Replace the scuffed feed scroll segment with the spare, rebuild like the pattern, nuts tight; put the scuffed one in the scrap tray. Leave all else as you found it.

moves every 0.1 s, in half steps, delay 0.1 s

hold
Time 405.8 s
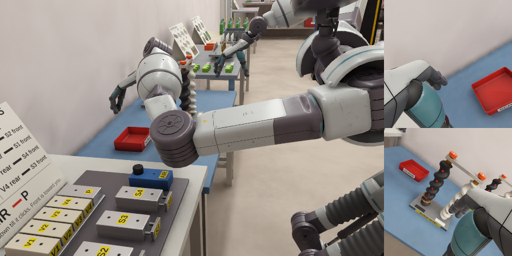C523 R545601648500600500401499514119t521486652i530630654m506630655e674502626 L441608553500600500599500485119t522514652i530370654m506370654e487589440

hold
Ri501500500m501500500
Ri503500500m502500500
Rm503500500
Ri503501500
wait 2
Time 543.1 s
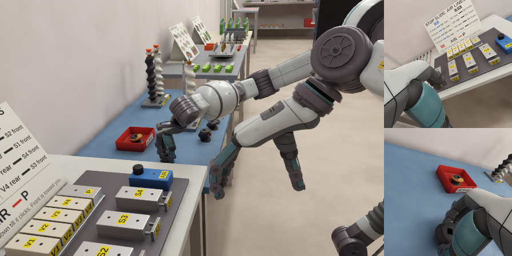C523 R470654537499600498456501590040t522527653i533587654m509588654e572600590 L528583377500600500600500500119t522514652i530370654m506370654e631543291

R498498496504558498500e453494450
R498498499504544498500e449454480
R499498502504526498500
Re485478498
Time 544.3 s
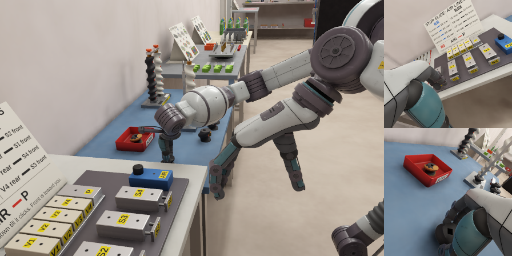C523 R470656536497600502496497600040t521527653i533587654m509588655e561598579 L528583377500600500600500500119t522514652i530370654m506370654e631542291

Rt501511498
Rt500505499i500498499m500496499
Rt500499500i500501500m500501500
hold
Ri500501500m500501500
Rt500499500i500501500m500501500
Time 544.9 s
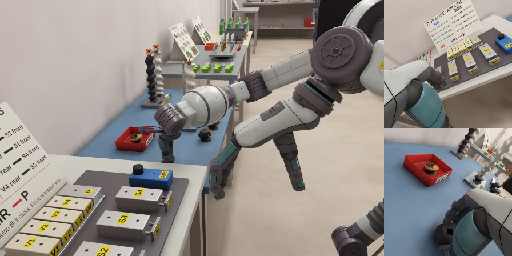C523 R470656536497600502496497600043t520525653i533588654m509590655e561598579 L528583377500600500600500500119t522514652i530370654m506370654e632542291

Rt500498500i500502500m500502500
Rt500494500i500506500m500507500
Rt501492500i500510500m500509499
Rt501490500i500512500m500510499
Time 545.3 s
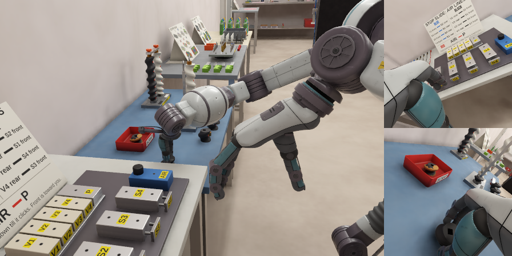C523 R470656536497600502496497600054t521520653i533594654m509596655e561598579 L528583377500600500600500500119t522514652i530370654m506370654e632542291

Rt501492500i500509500m500507500
hold
Rt500498500
hold
hold
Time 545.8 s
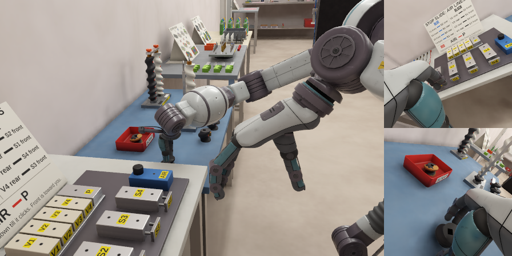C523 R470656536497600502496497600070t521512653i533603654m509603654e561598579 L528583377500600500600500500119t522514652i530370654m506370654e632542291

R500482500
R500458500e486462517
R500450500503490499500e483444525
R504456498509474496500e491452527
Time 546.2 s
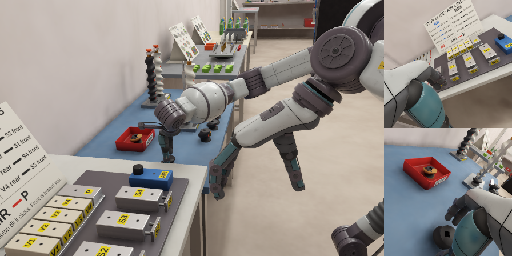C523 R470651536496600503495497600070t521512653i533603654m509603654e560595580 L528583377500600500600500500119t522514652i530370654m506370654e631543291

R506472494513458494500e501466526
R505484491514448492500e506470529
R504492493514446492500e511470532
R507496492513444494500e515472534
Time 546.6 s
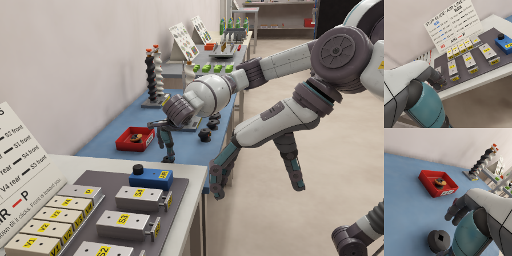C523 R471645535499599513459488590070t521512653i533603654m509603654e560585587 L528583377500600500600500500119t522514652i530370654m506370654e632542291

R508498493515444495500e518474536
R507498492515444495500e518474536
R507500492513446494500e519474534
R507500492513446494500e523472536
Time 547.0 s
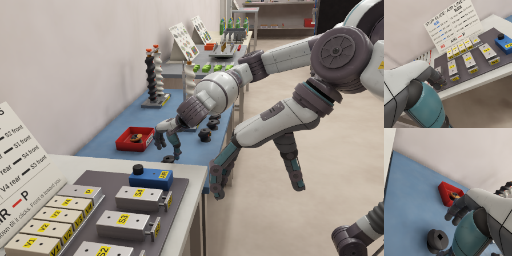C523 R472645534497597523430482569070t521512653i533603654m509603654e562581593 L528583377500600500600500500119t522514652i530370654m506370654e631543291

R508500493513444494500e525470537
R508502493515444495500
R508502493513444494500
R509502492514444492500
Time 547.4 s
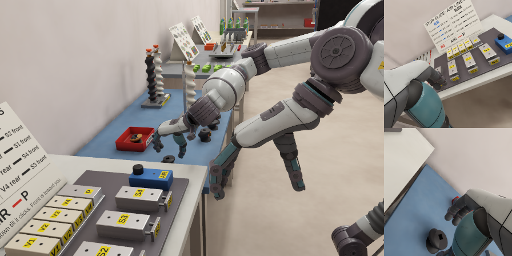C523 R474645532489594532406480527070t521512653i533603654m509603654e568574602 L528583377500600500600500500119t522514652i530370654m506370654e632543291

R508502493513444494500e529474533
R508502493513444494500e528470532
R509502496513444494500e529468533
R509502496513444494500e529470530
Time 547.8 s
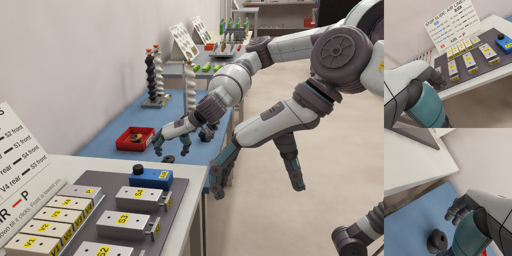C523 R475645531480591537402484485070t521512653i533603654m509603654e574568608 L528583377500600500600500500119t522514652i530370654m506370654e632543291

R507500495513444494500e528470528
R507502495512444491500e524468526
R507500495512446491500e520470521
R509502496511448493500e517468519
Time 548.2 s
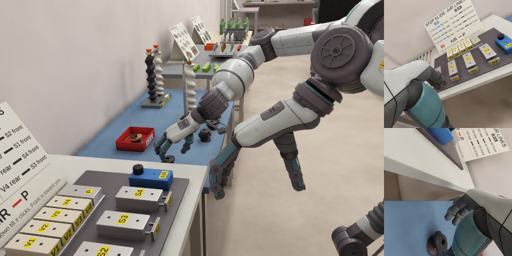C523 R477645530470588537416494446070t521512653i533603654m509603654e578562613 L528583377500600500600500500119t522514652i530370654m506370654e632543291

R506500497510456494500
R504500498507466495500
R501500498502480497500
R501500503499492497500
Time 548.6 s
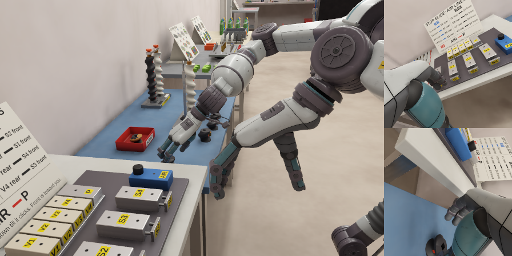C523 R477645529463586534432500427070t521512653i533603654m509603654e580558615 L528583377500600500600500500119t522514652i530370654m506370654e631543291

R499500502
hold
hold
R494512506500500500500
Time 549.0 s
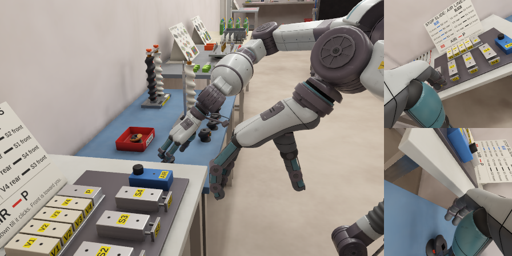C523 R477645529463587533433500426070t521512653i533603654m509603654e580557615 L528583377500600500600500500119t522514652i530370654m506370654e631543291

R486530513500498500500
R480546518500496500500
R475550523500496500500
R473542523e489508491
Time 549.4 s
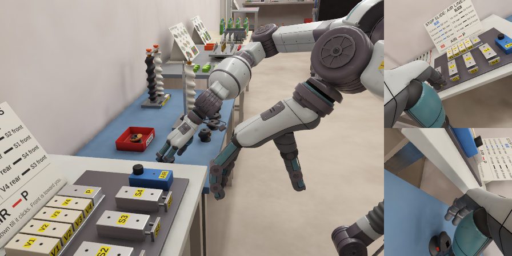C523 R473654533463587533434500425070t521512653i533603654m509603654e579560614 L528583377500600500600500500119t522514652i530370654m506370654e631543291

R475528520
R483514513
R494506506
hold
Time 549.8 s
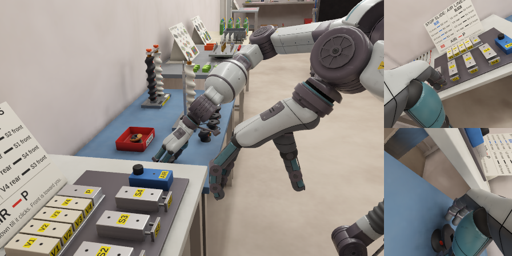C523 R470658536462587533435500424070t521512653i533603654m509603654e577560613 L528583377500600500600500500119t522514652i530370654m506370654e631543291

hold
R499498502t500502500i500499500m500499500
R499498502500502500500t500505500i500495500m500496500
Rt500506500m500495500
Rt500505500i500495500m500495500
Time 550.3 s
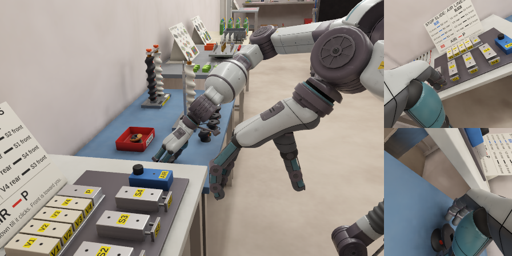C523 R470657536462587533434500425067t521514653i533601654m509602655e577560613 L528583377500600500600500500119t522514652i530370654m506370654e631543291

Rt500504500i500495500m500495500
Rt500504500i500495500m500495500
Ri500496500m500495500
Rt500504500i500496500m500495500
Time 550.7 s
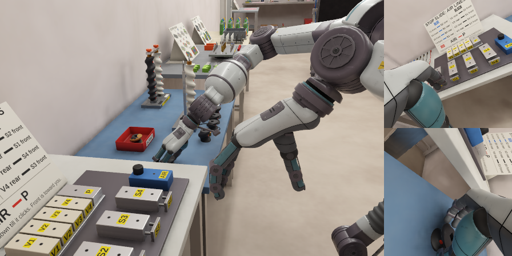C523 R470657536463587533434500425053t521520653i533594654m509594655e577561613 L528583377500600500600500500119t522514652i530370654m506370654e631543291

Rt500504500i500496500m500495500
Rt500504500i500496500m500495500
Rt500499500i500501500m500495500
Rt500502499i501500500m500499499
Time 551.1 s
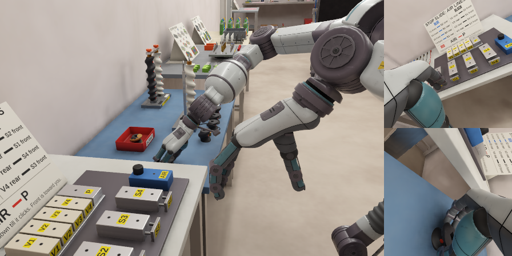C523 R470657536463587533434500425046t522523653i533590654m509589655e577561613 L528583377500600500600500500119t522514652i530370654m506370654e631543291

Rt500508499i500498500m500498499
Rt501514498i499494499m500497498
Rm500495498
Rt501511499i499492499m500493499
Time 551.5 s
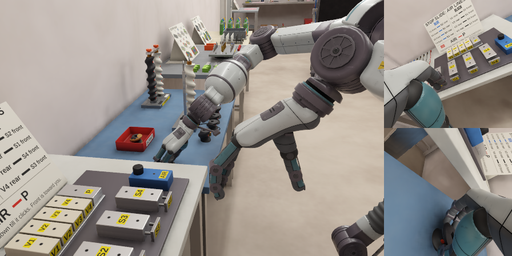C523 R470657536463587533434500425041t522527653i534590654m509587654e577561613 L528583377500600500600500500119t522514652i530370654m506370654e631543291

hold
R501496498t501511498m500494499
R500478500
R499450502
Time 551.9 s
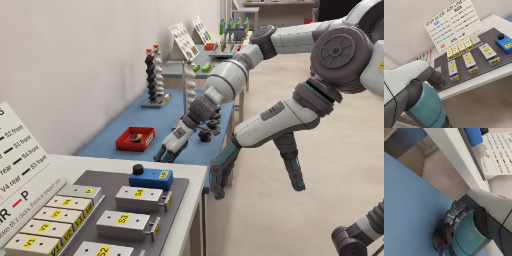C523 R470657536463587533434500425039t522528653i534589655m509586654e578560613 L528583377500600500600500500119t522514652i530370654m506370654e631543291

R500420507500502500500
R504404514500504500500e520448521
R505402535500508500500
R508410558501510498500
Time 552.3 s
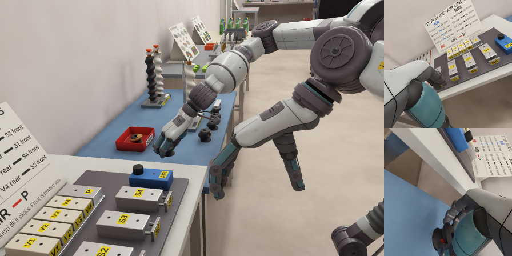C523 R470640538463586534433499426039t522528653i534590655m509586654e582551618 L528583377500600500600500500119t522514652i530370654m506370654e631543291

R511422573501514498500
R510424578500516500500
R513426581500516500500
R513428581500514500500e555472525
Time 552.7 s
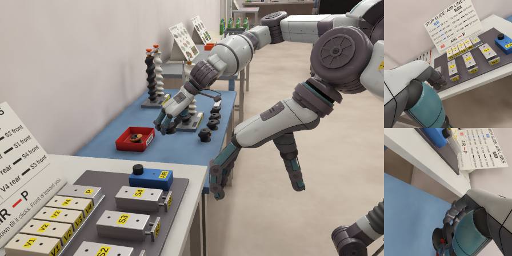C523 R473623554466587537426500433039t522528653i534590655m509586654e594544625 L528583377500600500600500500119t522514652i530370654m506370654e632543291

R511428580501516498500e551470523
R510426582501516498500e549478519
R513428581501516498500e549482519
R510426582500516500500 Le500502500
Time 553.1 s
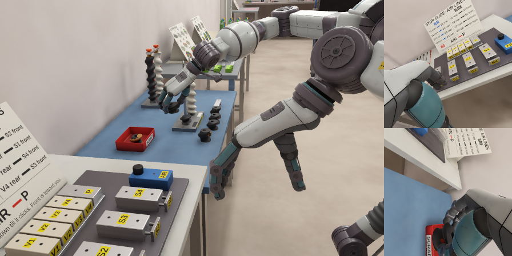C523 R475607571471587541419500442039t522528653i534590655m509586654e605539629 L528583377500600500600500500119t522514652i530370654m506370654e632543291

R513430581500516500500
R510422582502516501500
R513434581501516498500
R510426582500516500500
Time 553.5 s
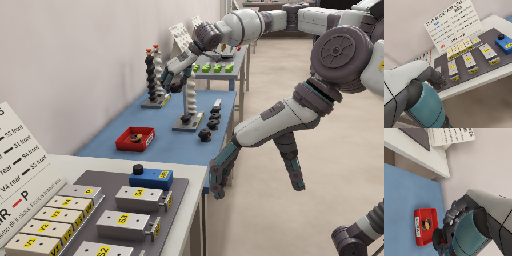C523 R478594587475587543413500450039t522528653i534590655m509586654e613537631 L528583377500600500600500500119t522514652i530370654m506370654e632543291

R511426580501516498500
R511428580503516499500
R510428582502516501500t500510498i499492498
R512432583500514500500
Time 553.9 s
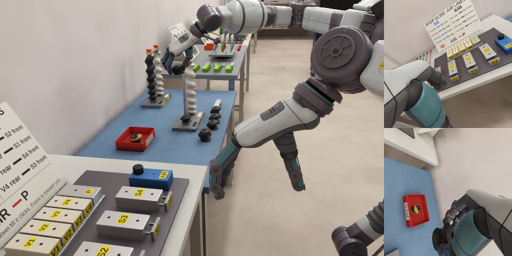C523 R481579604480587546408500460039t522528653i534590655m509586654e620536633 L528583377500600500600500500119t522514652i530370654m506370654e632543291

R513446589500512500500
R514464591501510498500
R512486579
R509498556502502501500
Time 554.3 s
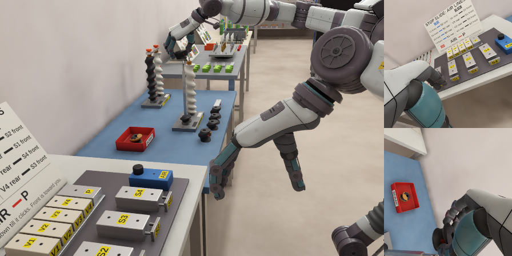C523 R484568623484587547405500468039t521528653i534589654m509585654e625536634 L528583377500600500600500500119t522514652i530370654m506370654e632543291

R505504528
R502502508
hold
hold
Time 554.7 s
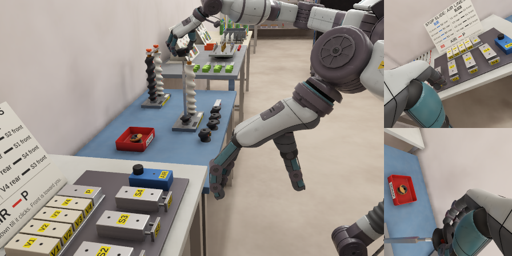C523 R485567630484587547405500469039t521528653i534589654m509585654e627536634 L528583377500600500600500500119t522514652i530370654m506370654e631543291

R506512501503500511500
R511526504504502521500
R514536504505502519500
R509538501503500511500
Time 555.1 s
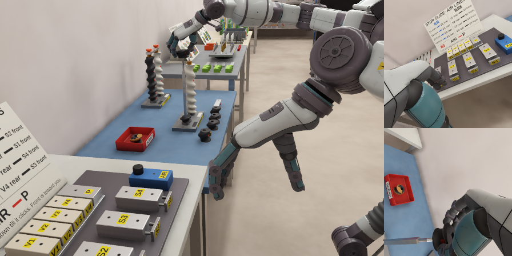C523 R486571631477584550405492470039t521528653i534589654m509585654e634538635 L528583377500600500600500500119t522514652i530370654m506370654e631543291

R503550499
R498562499
R498580499
R500592500
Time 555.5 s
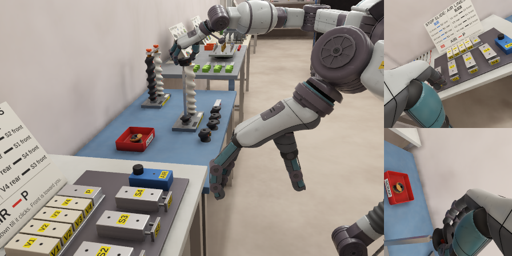C523 R486582631475583550405490470039t521528653i534589654m509585654e635540635 L528583377500600500600500500119t522514652i530370654m506370654e631543291

R502602501
R503610499
R501614498
R500616500
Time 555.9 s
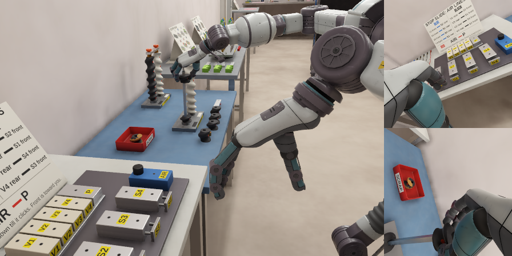C523 R486604631475583550405490470039t521528653i534589654m509585654e633541635 L528583377500600500600500500119t522514652i530370654m506370654e631543291

R502616501
R503612499
R503606499e467508497
R503594499e465506496
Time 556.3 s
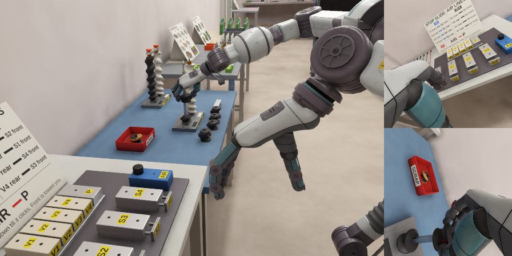C523 R486628631475583550405490470038t521528652i534589654m509585654e627544634 L528583377500600500600500500119t522514652i530370654m506370654e632543291

R502568501
R503546499
R503522499
hold
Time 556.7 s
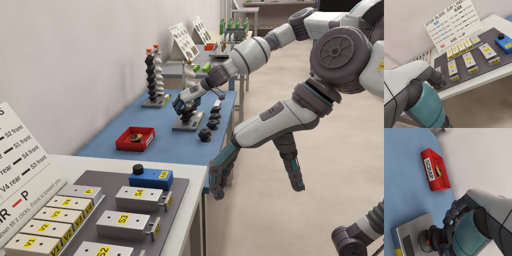C523 R486641631475583550405489470038t521528652i534589654m509586654e624545634 L528583377500600500600500500119t522514652i530370654m506370654e631543291

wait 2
R502500501t501508499i500494499m500496499
Rt500503500i500498500m500498500
Rt500499500i500501500m500501500
hold
Rt500499500i499501500m500501500
Rt500499500m500501500
Rt500496500i500503500m500503500
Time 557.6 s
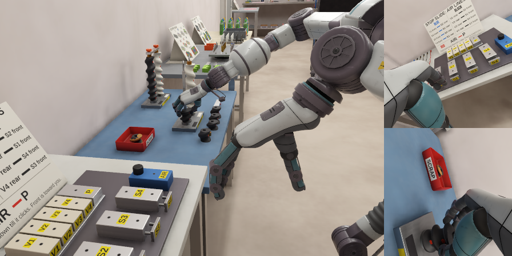C523 R487642631475583550405489470042t520527653i534591654m508588654e623545634 L528583377500600500600500500119t522514652i530370654m506370654e631543291

Rt501492500i500507500m501510500
Rt501488501i500512500m501515500
Rt501489501i500511500m501514500
Ri500505500m500507500
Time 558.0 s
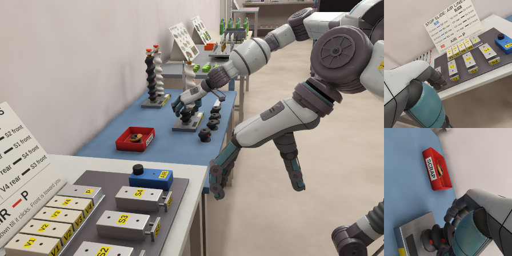C523 R487642631475583550405490470062t521518653i534600655m509600654e623545634 L528583377500600500600500500119t522514652i530370654m506370654e631543291

hold
hold
hold
R502498497
R508492482
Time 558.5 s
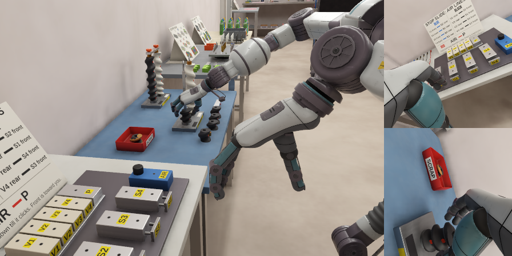C523 R487642631475583550405490470070t521513654i534603655m509604654e623545634 L528583377500600500600500500119t522514652i530370654m506370654e631543291

R519486463
R536478442
R551476432499500497500
R574492444498500492500
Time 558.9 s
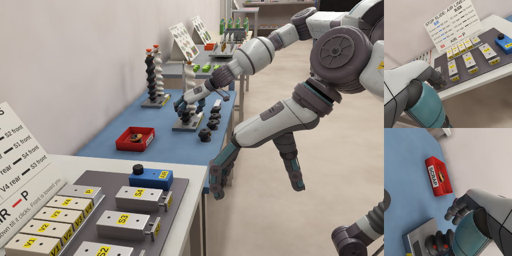C523 R492639622475583550405489470070t521513654i534603655m509604654e627545634 L528583377500600500600500500119t522514652i530370654m506370654e631543291

R592514465497500489500
R600526484497500489500
R596530491495498488500
R577526494495498488500
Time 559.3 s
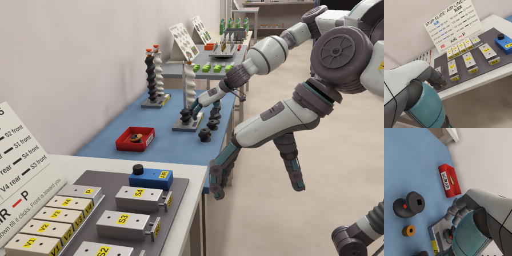C523 R511641615480585549405495470070t521513654i534603655m509604654e639544636 L528583377500600500600500500119t522514652i530370654m506370654e631543291

R553518496498500492500
R527510497
hold
R500502500499500497500
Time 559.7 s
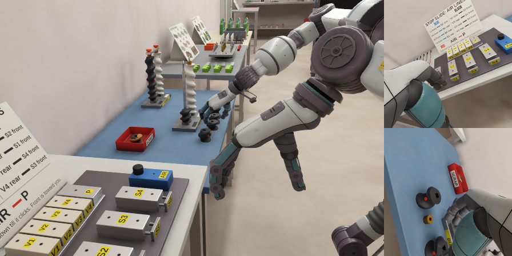C523 R521645614484586548405499469070t521513654i534603655m509604654e647542636 L528583377500600500600500500119t522514652i530370654m506370654e631543291

hold
hold
R497518512
R492536526
